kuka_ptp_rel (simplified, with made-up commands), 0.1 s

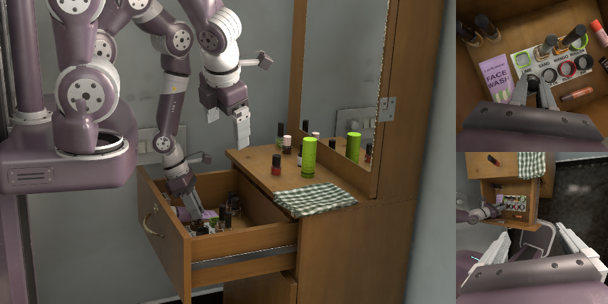R joints 4 -4 14 138 44 32 116, 322 -124 943, 16 36 -92, 39 -88 -28, 94. L joints 25 43 77 75 149 36 -17, 324 239 586, 39 -15 -91, -36 -93 0, 22. Torso joints 627. Base. Camera 79 -1214 1299, 21 92 -34, 98 -21 2

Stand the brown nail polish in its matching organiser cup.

L: PTP_REL {A1 0.00, A2 0.12, A3 -0.02, A4 -0.12, A5 -0.01, A6 -0.01, A7 0.01}
L: GRIP(34.0)
